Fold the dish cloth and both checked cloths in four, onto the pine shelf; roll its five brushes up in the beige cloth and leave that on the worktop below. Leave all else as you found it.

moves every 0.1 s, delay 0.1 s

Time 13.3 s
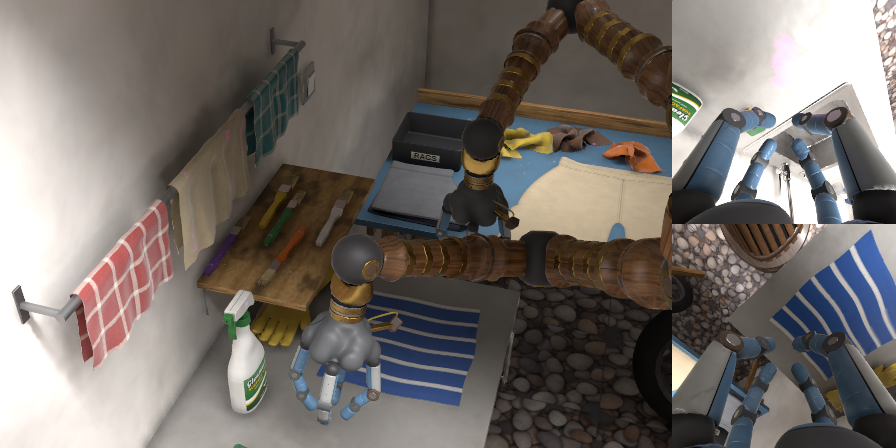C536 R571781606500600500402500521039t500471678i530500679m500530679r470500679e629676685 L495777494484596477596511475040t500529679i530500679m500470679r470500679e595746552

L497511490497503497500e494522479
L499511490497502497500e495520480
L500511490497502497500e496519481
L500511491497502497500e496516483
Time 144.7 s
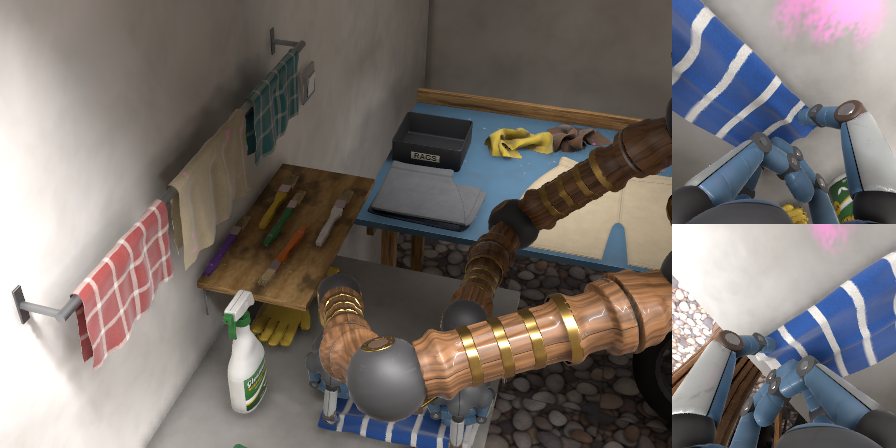C536 R554820516500600500510500599041t500469677i473500610m500529681r515500640e595766610 L500819534500600500473500404054t500539676i473500610m500466679r512500640e518704442

Rt500491499m500506499
Rt500496498m500505499
Rt500500498m500503498
Rm500500498
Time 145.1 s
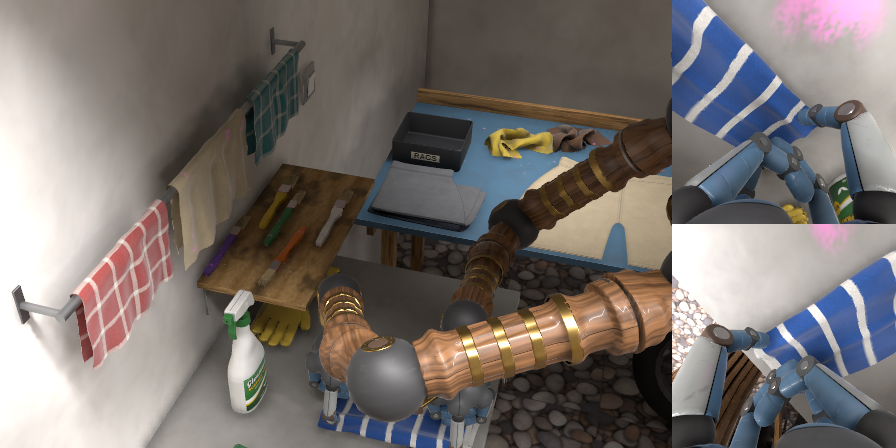C536 R554820516500600500510500599056t500460676i473500610m500535681r515500640e595766610 L500819534500600500473500404054t500539676i473500610m500466679r512500640e518704442

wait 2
Rt500500501
hold
R502498501 L501498500
R502492504500498500500t500499500 L502492497500497500500
R502485508500495500500 L504484494500495500500
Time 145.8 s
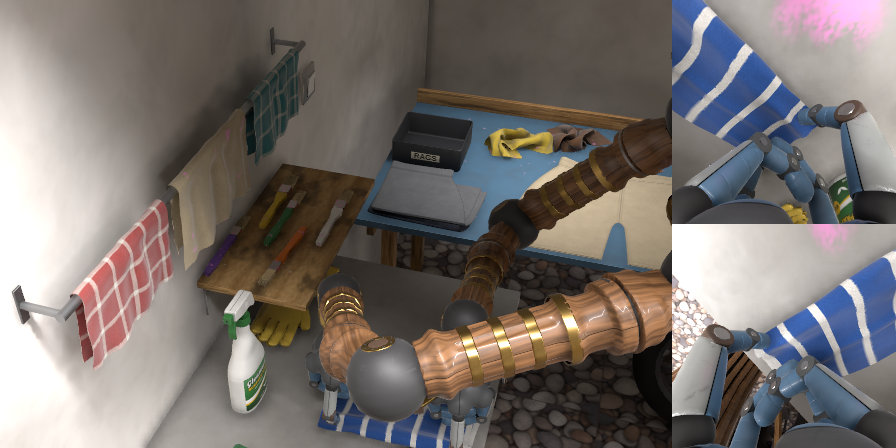C536 R554819516500600500510500600054t500461676i473500610m500535679r515500640e595766610 L500819534500600500473500404054t500539676i473500610m500466679r512500640e518704441

R502480511500493500500 L504480492500493500500e500487491
R503479512500492500500 L505479491500492500500e500486491
R503478513500491500500e493487513 L505478490500492500500e502489489
R502478514500491499500e493486513 L503478490500491499500
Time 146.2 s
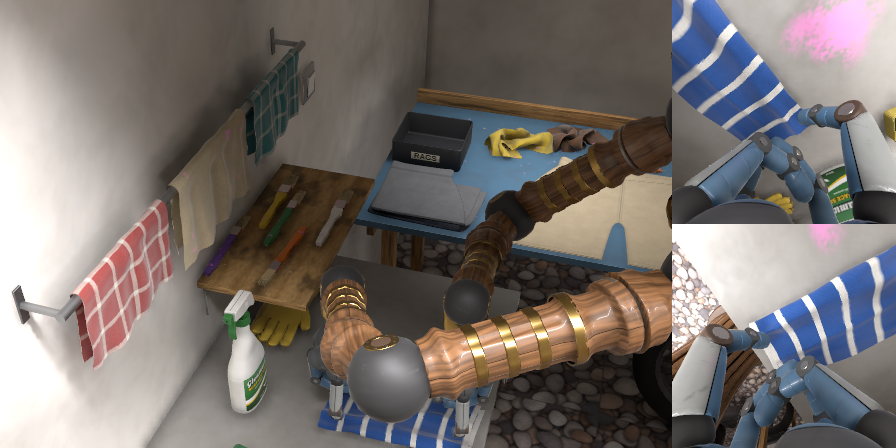C536 R555812520500600500500500600055t500460676i473500610m500535679r515500640e593763614 L501811531499600501483500402054t500539676i473500610m500466679r512500640e518698436

R501479515500492500500e495488513 L501479491500490499500
R502481515500494501500e498491514 L500481492501490499500
R502482516500495502500 L500482493502490498500
R502482517499495503500 L500482492503490497500
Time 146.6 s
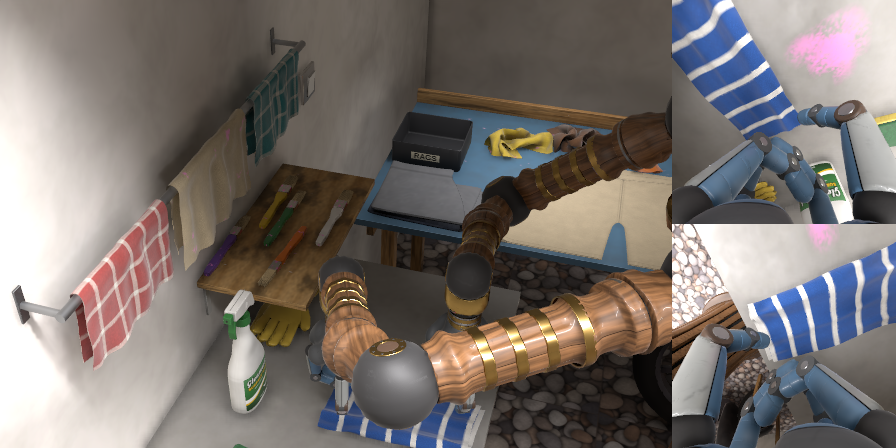C536 R555802527499600500488500599055t500460676i473500610m500535679r515500640e592758621 L501802526500600502497502400054t500539676i473500610m500466679r512500640e520693430

R501482519499495503500 L500483491503489497500
R501482520499496503500e499482524 L498482491503488498500
R501482521499496504500e495473530 L498483491504487498500
R501482522499495504500e500477529 L499483491504487497500
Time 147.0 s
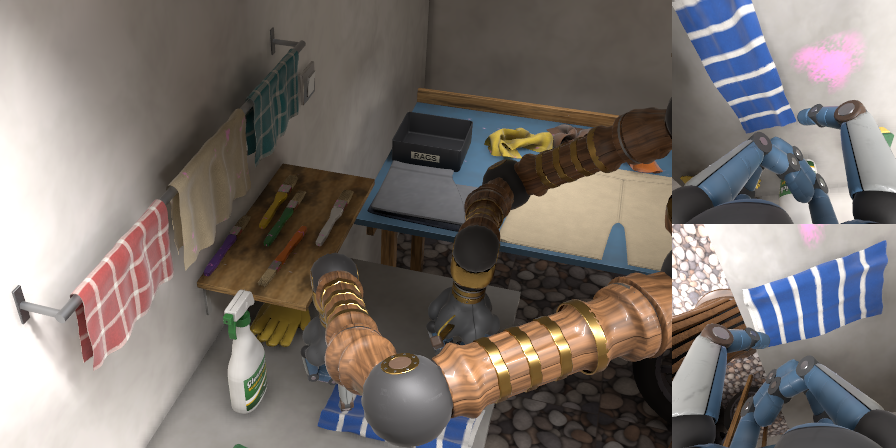C536 R555795534494600498481501598055t500460676i473500610m500535679r515500640e593753630 L501795522503600507515506401054t500539676i473500610m500466679r512500640e522691422

R501482523499495503500e507485525 L499483490504487497500
R501482524499494503500e511488524 L499483491504487497500
R500483524499494504500e513489525 L499484491504486497500
R499483525499495504500e514489525 L499484491504486497500
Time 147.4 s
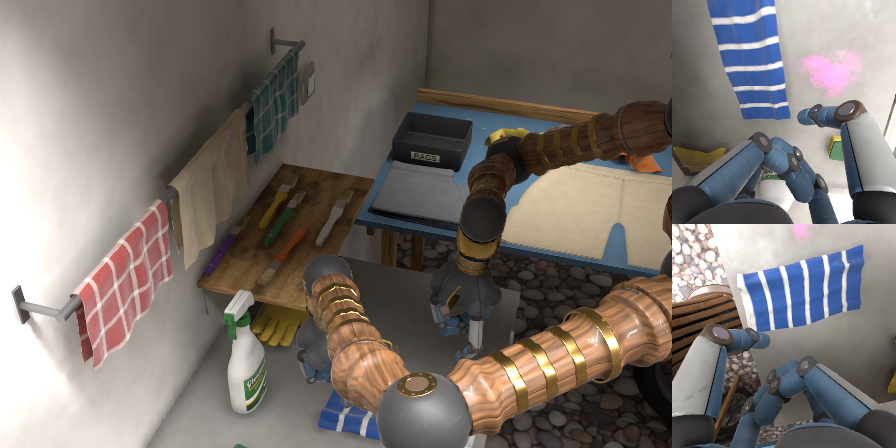C536 R555786546487599495471501596055t500460676i473500610m500535679r515500640e596746642 L499786518505599515538512408054t500539676i473500610m500466679r512500640e527690412

R498483526499494504500e516489525 L498484491504485497500
R498484526499494504500e518489525 L499485491504485497500
R498484525499494505500e519489524 L499485491505485497500
R497484525499494505500e520490523 L499485491505484497500
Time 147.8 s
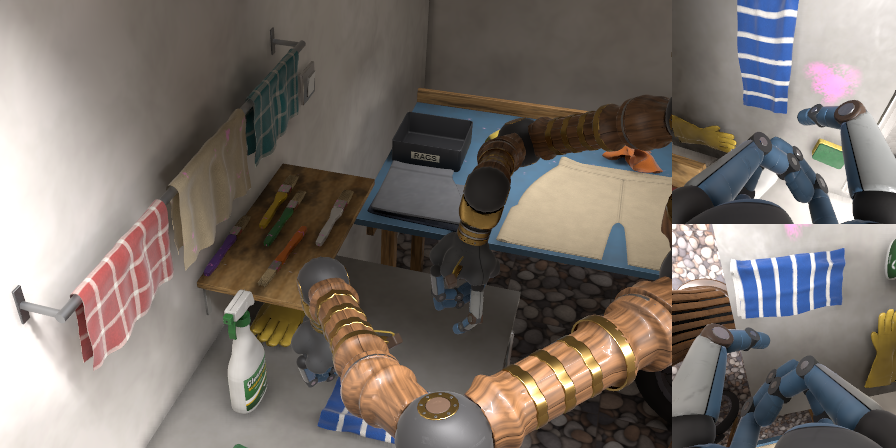C536 R553779557481598492463501593055t500460676i473500610m500535679r515500640e603741653 L498780514505597522559515420054t500539676i473500610m500466679r512500640e531689404

R496484525498494505500e521490522 L500486491505484497500
R495484524498494504500 L499485492505484497500
R494484523499494504500 L499485492505484497500e511498486
R492484522499494505500 L499485493505484497500
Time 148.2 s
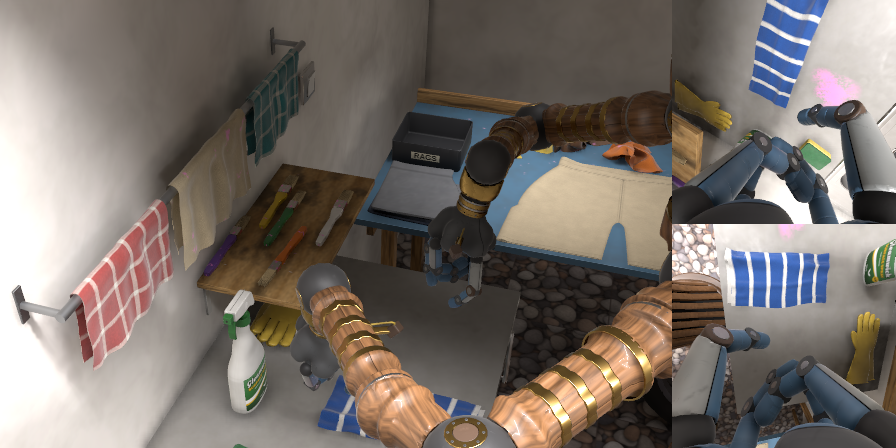C536 R551772566475596488455500589055t500460676i473500610m500535679r515500640e613736663 L497774510504595530575517436054t500539676i473500610m500466679r512500640e537690396

R491484520498493505500 L500484493505484497500
R490483519498493505500 L501484494505484496500
R489483517499494505500 L500484494505484497500
R487483515498494506500e512490510 L499483494505484497500
